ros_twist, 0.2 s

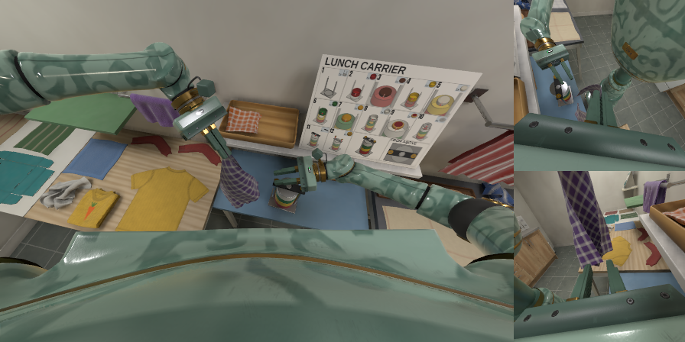R 341 -74 381, -1 96 -27, 100 1 1, 26. L 325 78 555, -50 -51 -70, -71 70 0, 2. Base. Camera 77 -1 909, 48 0 -88, -1 -100 0

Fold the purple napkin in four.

right_twist: {linear: {x: 0.029, y: 0.067, z: 0.069}, angular: {x: 0.00, y: 0.00, z: 0.00}}
right_gripper: {position: 0.026}
left_twist: {linear: {x: 0.000, y: 0.000, z: 0.000}, angular: {x: 0.00, y: 0.00, z: 0.00}}
left_gripper: {position: 0.000}
cmd_vel: {linear: {x: 0.000, y: 0.000}, angular: {z: 0.00}}
